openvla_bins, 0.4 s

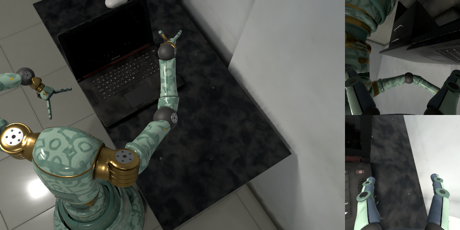R -6 -317 1501, 8 -49 87, 79 -49 -36, 83, tips 0 -49 97, 0 49 97. L -421 -37 1396, 68 60 42, 39 -78 49, 83, tips 0 73 79, 0 -72 81. Camera 1382, 7 -40 -91

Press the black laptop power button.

102 129 175 128 128 128 255 128 128 128 128 128 128 128 128 128 128 128 128 255 128 128 128 128 128 128
